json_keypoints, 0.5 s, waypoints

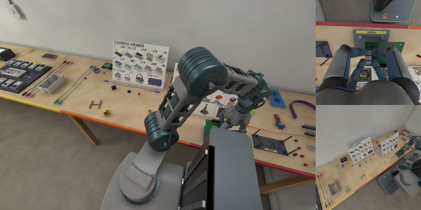R -285 -344 114, 1 0 -100, 73 -68 1, 27, tips 0 -23 156, 23 0 157, 0 23 157, -22 0 157. Base. Head -74 50. Camera -40 89 720, 17 -61 -77, -96 -27 0
{"arm": {"points": [-286.1, -344.2, 233.9, -301.6, -327.8, 113.7, -267.5, -359.8, 114.1], "thumb": [0.0, -22.8, 156.1], "index": [23.0, 0.0, 156.7], "middle": [0.0, 23.0, 156.7], "ring": [-22.4, 0.0, 156.7]}, "base": [0.0, 0.0, 0.000], "head": [-1.299, 0.878]}

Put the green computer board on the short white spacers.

{"arm": {"points": [-320.6, -342.0, 204.4, -331.1, -330.4, 84.3, -308.2, -352.8, 84.4], "thumb": [0.0, -17.0, 153.2], "index": [12.6, 0.0, 151.9], "middle": [0.0, 11.9, 151.9], "ring": [-11.2, 0.0, 151.4]}, "base": [-0.1, 0.0, 0.000]}
